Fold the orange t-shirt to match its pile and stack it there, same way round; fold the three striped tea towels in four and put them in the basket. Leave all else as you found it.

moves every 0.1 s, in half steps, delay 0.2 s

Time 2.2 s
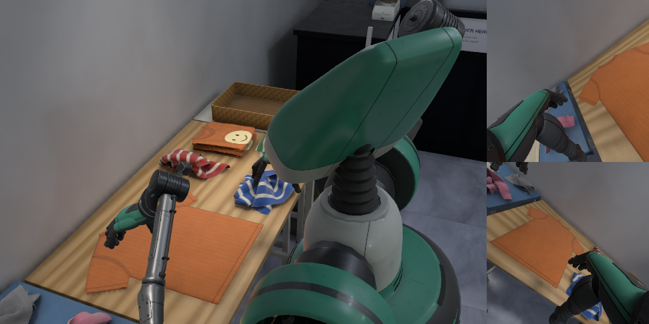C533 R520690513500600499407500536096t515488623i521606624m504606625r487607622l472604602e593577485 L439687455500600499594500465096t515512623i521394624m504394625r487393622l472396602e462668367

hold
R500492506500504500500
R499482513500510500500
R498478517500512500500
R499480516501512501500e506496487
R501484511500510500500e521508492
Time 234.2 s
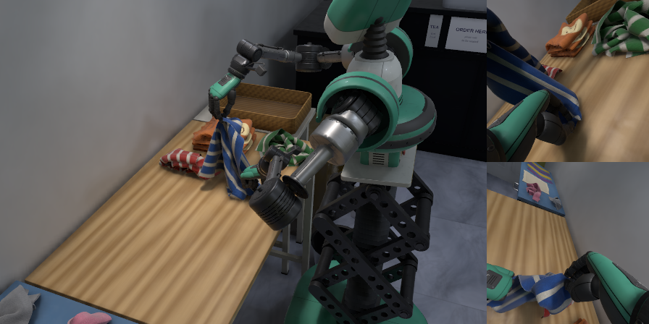C533 R484680593500600500413500451000t513550620i520560626m502554625r488550622l472551609e559660664 L508740572500600501565501424000t516460622i516445623m506456565r491460558l479460553e517672470

Lt503476489i504523489r499498500l500499499
L500506497t503472486i505526486m500499499r499498500
Lt503471485i504527485r499498499
hold
Lt504471485i506528484
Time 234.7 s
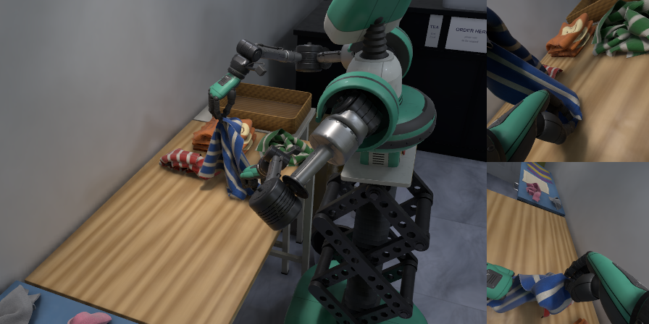C533 R484680593500600500413500451000t513550620i520560626m502554625r488550622l472551609e559660664 L508740572500600501565501424000t516460622i517445624m507455563r490457557l478458551e517671470

hold
hold
hold
L497504497
hold
L499506499
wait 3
R500498500 L498490496
R500494500 L495472493
R500490500 L494448495t504471485i506529484
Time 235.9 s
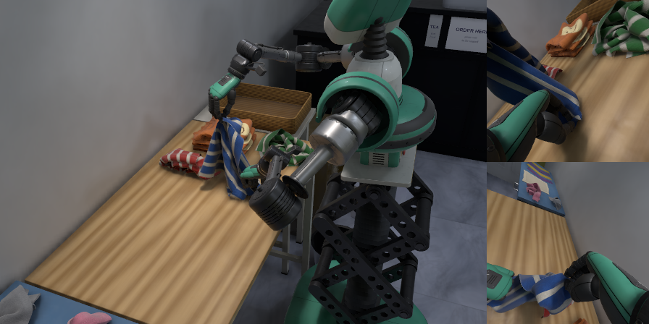C533 R484679593500600500413500451000t513550620i520560626m502554625r488550622l472551609e558660664 L508740572500600501565501424000t515459622i516445624m507455563r490457556l478458551e517671470

R500488500 L491432492
R501486499500502500500 L485428487t504470485
R503486497 L479432481
R501488496 L475436474t504470484
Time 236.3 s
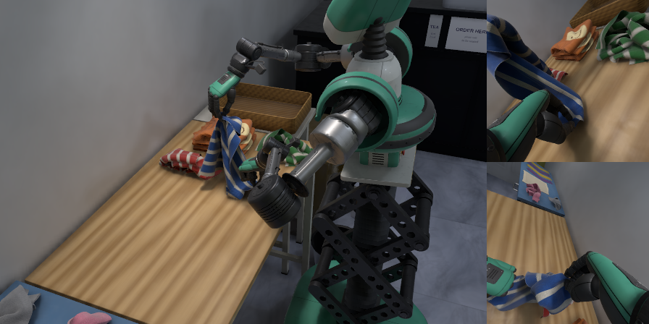C533 R484678593500600500413500451000t513550620i520560626m502554625r488550622l472551609e558659664 L506728570500600501566501425000t515459622i516445624m507455563r490457556l478458551e516665466

R503488494500502500500 L470440468i506530483
R503488494 L468442466t504470484
R503488494500502500500 L467440465499500499500
R501488496 L467440468
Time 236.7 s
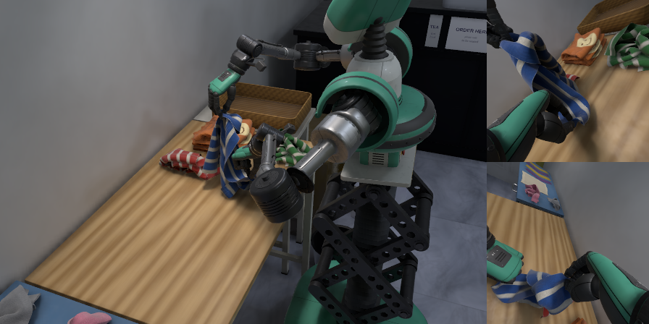C533 R484675592500600500412500452000t513550620i520560626m502554625r488550622l472551609e557658663 L501714564500600501566501425000t515459623i516444624m507455563r490457556l478458551e518656459

R501486496500502500500 L467440468
R503486494 L467442468
R503488494500502500500 L467442465
R504488496 L467442465
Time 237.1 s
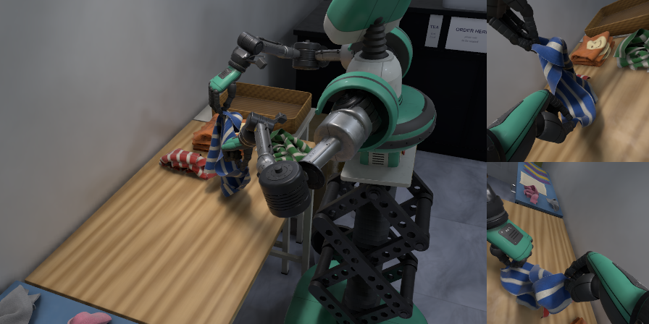C533 R485672591500600500411500454000t513550620i520560626m502554625r488550622l472551609e556657663 L493700556500600500566500424000t516459623i517444624m507455563r490457556l478458551e523647453

R504488496500502500500 L466442466
R503486494500502500500 L464444465497500500500
R503486494500504500500 L461446462
R503486494 L460450461
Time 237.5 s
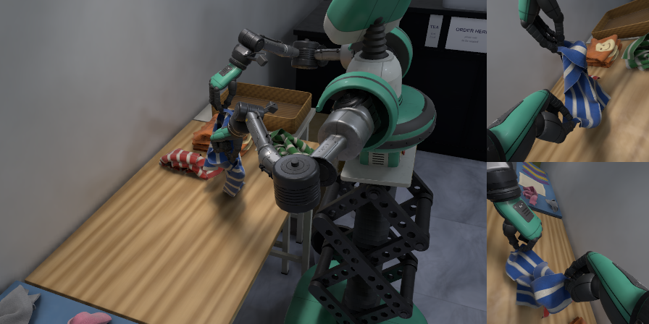C533 R485670590500600500411500455000t513550620i520560626m502554625r488550622l472551609e555655662 L487689550500600500566500425000t516459623i517444624m507455563r490457556l478458551e528641449

R503484494500502500500 L458452460
R504484493500502500500 L458452460
R504484493499504501500 L457452461
R503484494 L457452461
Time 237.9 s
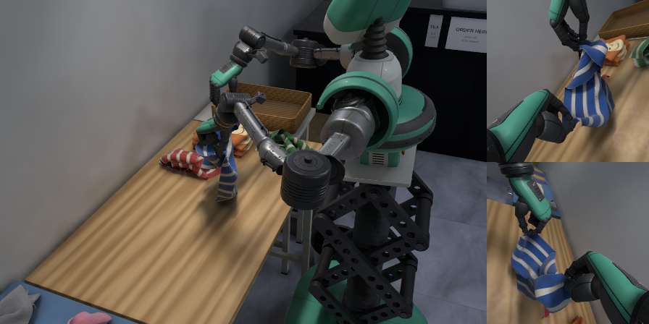C533 R486667588500600500410500457000t513550620i520560626m502554625r488550622l472551609e553654661 L478678541500600499566499425000t516459623i517444624m507455563r490457556l478458551e531638447

R503486494500502500500 L458452460
R503486494 L463456464
R503488494500504500500e496486499 L469462469
R503492497 L475472477
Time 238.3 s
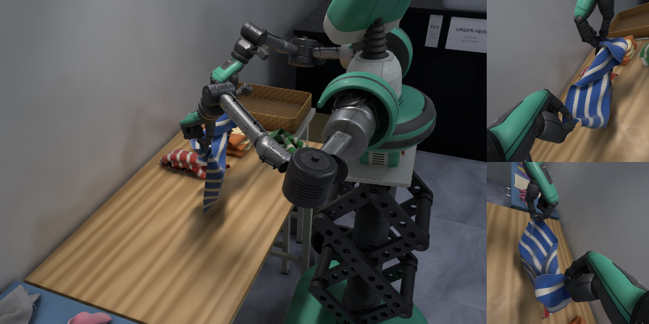C533 R487664587500600500409500458000t513550620i520560626m502554625r488550622l472551609e552652660 L469668532500600500566499424000t516459623i517444624m507455563r490457556l478458551e532637447

R501494499 L482480484
L491490492
hold
hold
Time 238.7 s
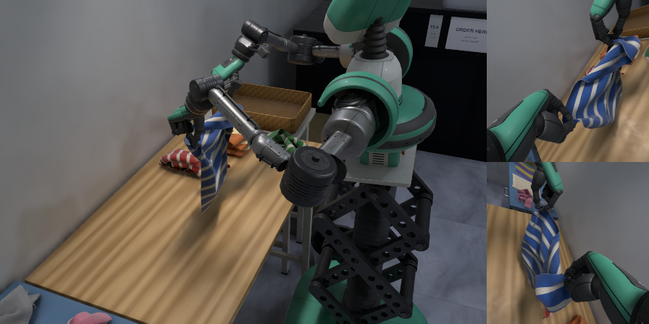C533 R487662586500600500408500460000t513550620i520560626m502554625r488550622l472551609e552651660 L464662528501600500566499424000t516459623i517444624m507455563r490457556l478458551e531637447

hold
hold
hold
hold
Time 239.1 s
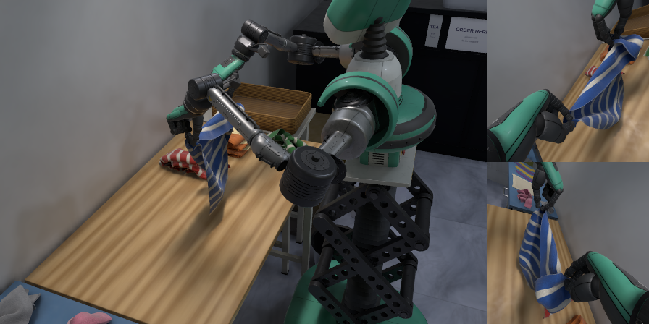C533 R487662586500600500408500460000t513550620i520560626m502554625r488550622l472551609e552651660 L464662528500600500566499424000t516459623i517444624m507455563r490457556l478458551e531637447

hold
hold
hold
hold
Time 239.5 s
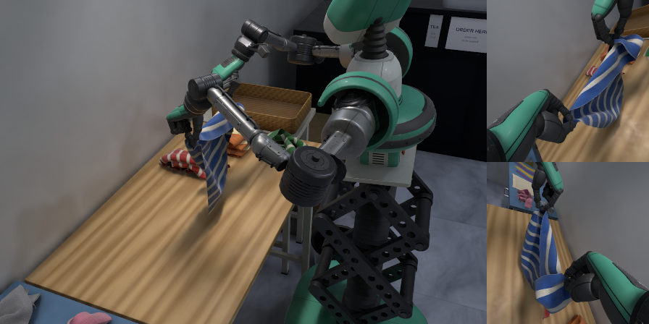C533 R487662586500600500408500460000t513550620i520560626m502554625r488550622l472551609e552651660 L464662528500600499566499424000t516459623i517444624m507455563r490457556l478458551e531637447

hold
hold
hold
hold
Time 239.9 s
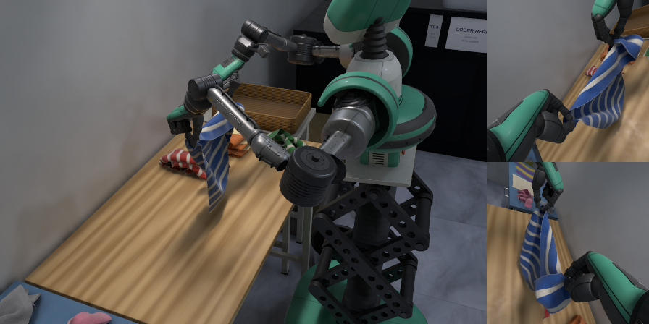C533 R487662586500600500408500460000t513550620i520560626m502554625r488550622l472551609e552651660 L464662528500600499566499424000t516459623i517444624m507455563r490457556l478458551e531637447

hold
hold
hold
hold
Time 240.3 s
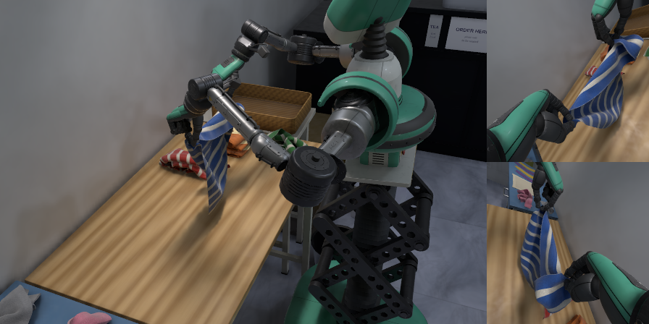C533 R487662586500600500408500460000t513550620i520560626m502554625r488550622l472551609e552651660 L464662528500600499566499425000t516459623i517444624m507455563r490457556l478458551e531637447

hold
hold
hold
hold
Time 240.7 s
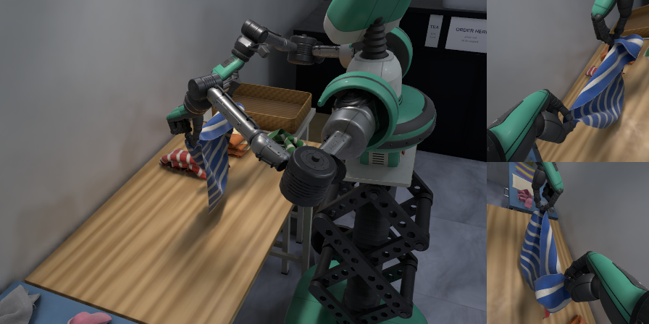C533 R487662586500600500408500460000t513550620i520560626m502554625r488550622l472551609e552651660 L464662528500600499566499425000t516459623i517444624m507455563r490457556l478458551e531637447

hold
hold
hold
hold
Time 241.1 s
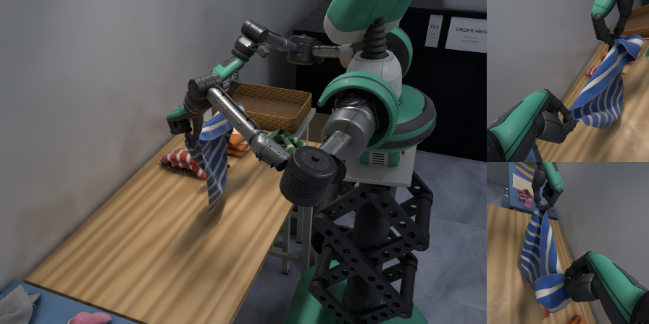C533 R487662586500600500408500460000t513550620i520560626m502554625r488550622l472551609e552651660 L464662528500600499566499425000t516459623i517444624m507455563r490457556l478458551e531637447

hold
hold
hold
hold
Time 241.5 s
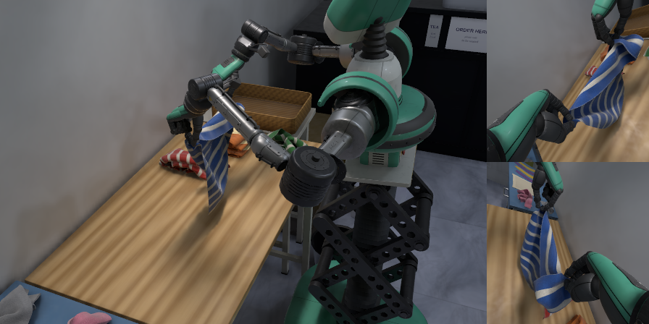C533 R487662586500600500408500460000t513550620i520560626m502554625r488550622l472551609e552651660 L464662528500600499566499425000t516459623i517444624m507455563r490457556l478458551e531637447

hold
hold
hold
hold
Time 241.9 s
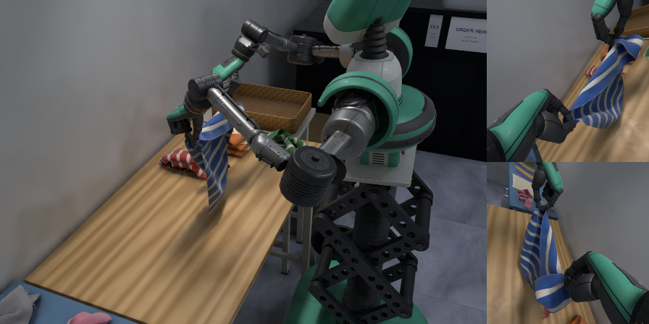C533 R487662586500600500408500460000t513550620i520560626m502554625r488550622l472551609e552651660 L464662528500600499566499425000t516459623i517444624m507455563r490457556l478458551e531637447

B500502500
B500508500
B500516500
B500525500
B500534500
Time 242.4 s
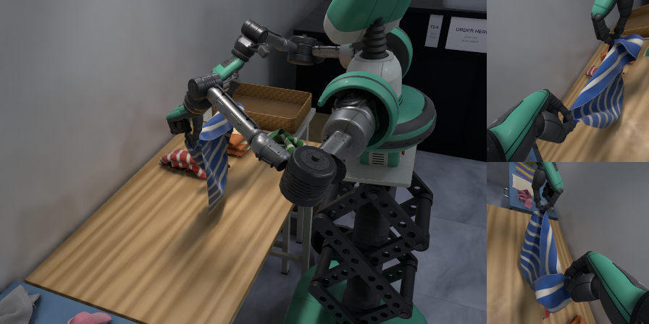C533 R486662584500600499408499460000t513550620i520560626m502554625r488550622l472551609e551651657 L463662526500600499566499424000t516459623i517444624m507455563r490457556l478458551e530637444

B500542500
B500547500
B500550500
B500553500
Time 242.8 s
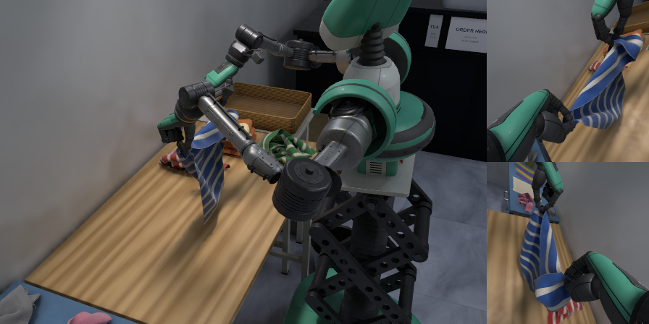C533 R480662567500600500408500460000t513550620i520560626m502554625r488550622l472551609e545651641 L457662509500600499566499425000t516459623i517444624m507455563r490457556l478458551e524637428

B500554500
B500554500
B500552500
B500548500
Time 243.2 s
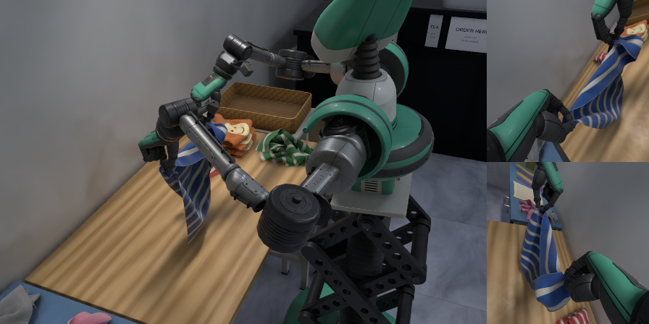C533 R471662546500600500408500460000t513550620i520560626m502554625r488550622l472551609e536651620 L449662487500600499566499425000t516459623i517444624m507455563r490457556l478458551e515637407

B500542500
B500535500
R503498505 B500528500
B500520500
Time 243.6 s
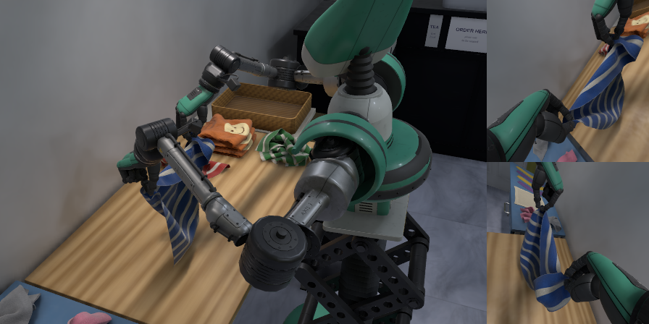C533 R465662529500600500408500460000t513550620i520560626m502554625r488550622l472551609e530651602 L442663471501600500566499425000t516459623i517444624m507455563r490457556l478458551e509637389

B500511500
hold
hold
hold
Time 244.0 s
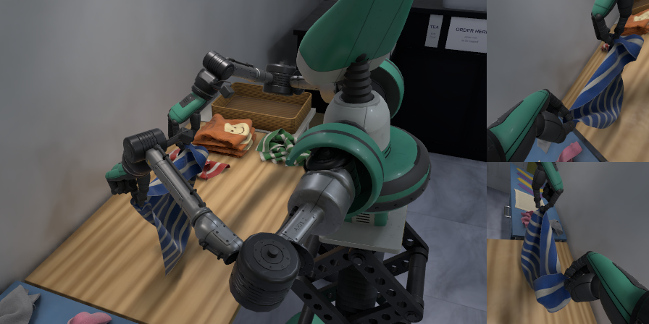C533 R462662522500600500408500460000t513550620i520560626m502554625r488550622l472551609e528651597 L440663464501600500566499425000t516459623i517444624m507455563r490457556l478458551e507637384

hold
hold
hold
hold
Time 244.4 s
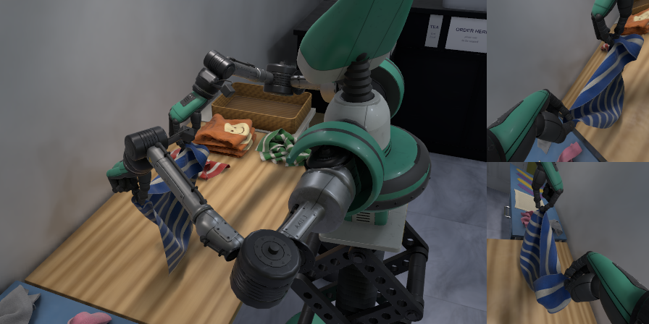C533 R463662524500600500408500460000t513550620i520560626m502554625r488550622l472551609e528651597 L440662465500600499566499424000t516459623i517444624m507455563r490457556l478458551e507637384

hold
hold
R501500501t505518491i500479492m502492496
R503500505500502500500t504511495i500483494m502494497
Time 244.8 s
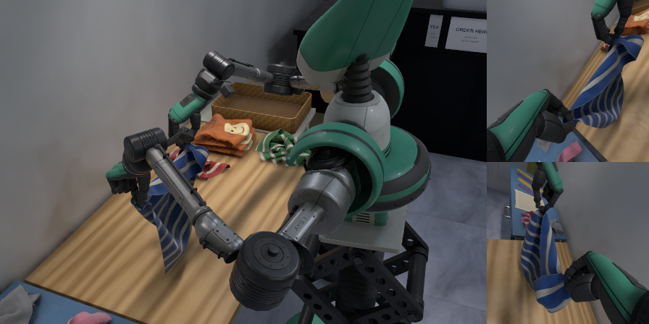C533 R463662523500600500408500460000t513550620i520560626m502554625r488550622l472551609e528651597 L440662465500600499566499425000t516459623i517444624m507455563r490457556l478458551e507637384

R503498508t503505498i499487496m502496498r500499500
R503498511500502500500t501502499i497489496
R505498512500504500500t501500501i498490497m501497499
R506500511t501499501i498491497
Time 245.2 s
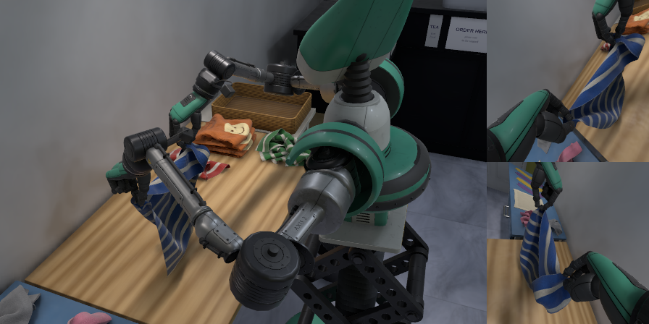C533 R463662525500600500408500461000t515549621i522560627m504554625r488549622l472551609e529651598 L440662465500600500566499425000t516459623i517444624m507455563r490457556l478458551e507637384

R506500511500502500500t500498501m500498499
R505500510500502500500
R503498511500504500500t500499501i499492498
R505498512
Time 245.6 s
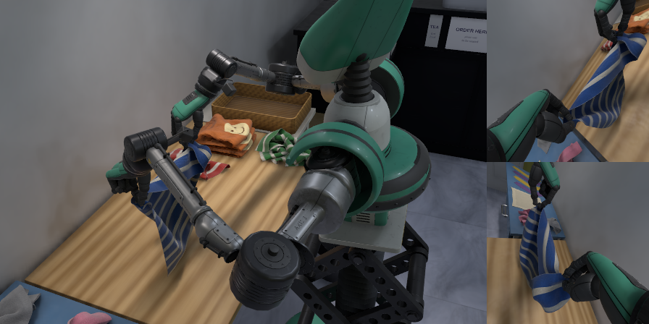C533 R464662527500600500407500463000t515545622i521559626m504553625r488549622l472551609e530651600 L440662465501600499566499425000t516459623i517444624m507455563r490457556l478458551e507637384

R506500511500502500500i500494498
R505500510500502500500r500499500l500499500
R503500511501504499500
R505500512
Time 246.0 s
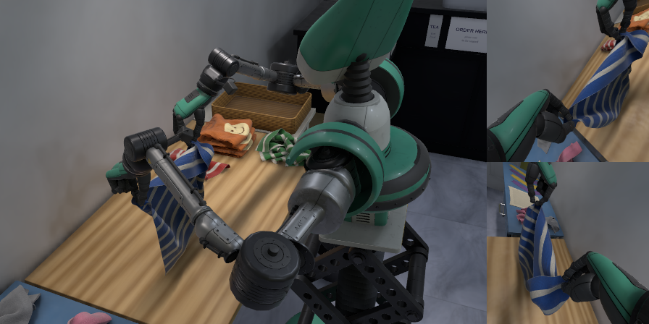C533 R465662529500600499407499464000t515542624i521556626m504553625r488549622l472551609e532652601 L440662465500600499566499425000t516459623i517444624m507455563r490457556l478458551e507637384

R506500511500502500500
R505498510500502500500
R505498510500504500500
R503498511
